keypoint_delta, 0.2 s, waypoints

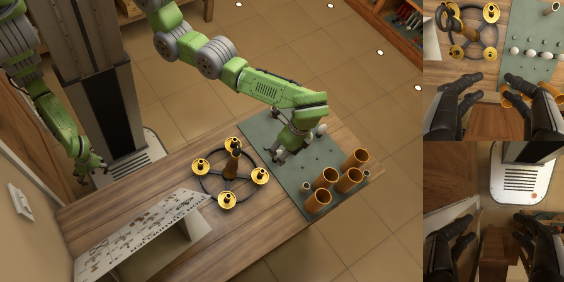R -387 1328 540, 0 100 0, 80 0 60, 70, tips 18 -43 147, 18 43 147, -18 43 147, -18 -43 147. L 301 897 456, 3 100 0, 78 -2 62, 36, tips 18 26 146, 18 -26 147, -18 -26 146, -18 26 146. Base. Camera 2029, 7 88 48, 100 -8 0

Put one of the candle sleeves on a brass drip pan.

R500500499496499498503499504t500500500i500500500m500500500r500500500 L537516539508499495493500502t500500500i500500499m500500500r500500500 B500500500
